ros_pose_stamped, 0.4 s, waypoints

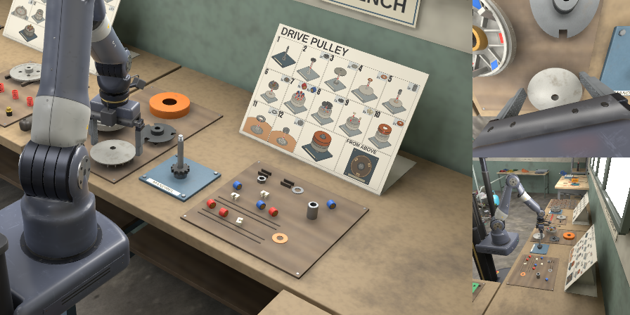R 380 165 30, -1 0 -100, 32 -95 0, 110. Base. Camera -681 -969 1000, 68 49 -54, 61 -79 5
pose: {position: {x: 0.3796, y: 0.1650, z: 0.0296}, orientation: {x: -0.987, y: -0.160, z: 0.004, w: 0.000}}
gripper: {position: 0.1100}
base: {forward: 0.0000, left: 0.0000, turn_left: 0.000}

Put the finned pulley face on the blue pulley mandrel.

pose: {position: {x: 0.3627, y: 0.1598, z: 0.0289}, orientation: {x: -0.987, y: -0.160, z: 0.002, w: -0.002}}
base: {forward: 0.0000, left: -0.0001, turn_left: 0.000}
